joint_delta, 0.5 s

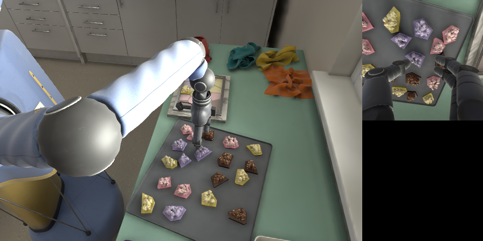R joints 125 31 -118 108 -72 25 92, 735 -147 88, 0 0 -100, 33 95 1, 60, tips 0 -42 177, 15 41 178, -15 41 179. Torso joints 465. Base. Camera 634 -766 835, 3 69 -73, 100 -8 -3

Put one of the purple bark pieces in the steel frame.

R503518466506517489656501t500500500i500500500m500500500 B500500500
